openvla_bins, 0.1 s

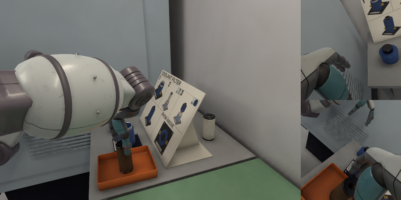R -96 146 642, 8 93 37, -46 -30 84, 74, tips 21 11 153, 30 106 155, 5 105 154. L -384 1 956, 7 93 36, -73 30 -62, 119, tips 21 14 152, 30 -130 154, 6 -130 154. Base. Camera 481, -7 -93 -36

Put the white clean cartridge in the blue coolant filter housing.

130 113 124 129 133 130 159 128 128 128 128 128 128 128 128 128 128 128 128 128 128 128 255 128 128 128 128 128 128 128 128 128 128 128 128
